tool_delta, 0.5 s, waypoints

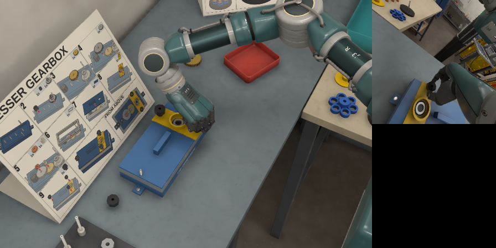R 28 965 735, 0 100 -1, 86 0 -51, 14, tips 16 26 124, 16 66 125, 7 45 62, -10 43 56, -22 42 51. Base. Camera 1043, 0 79 61, 100 0 0

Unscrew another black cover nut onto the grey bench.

R502500500500500614509t499493500i500506500m500499506r500497505l500499503 B500500500
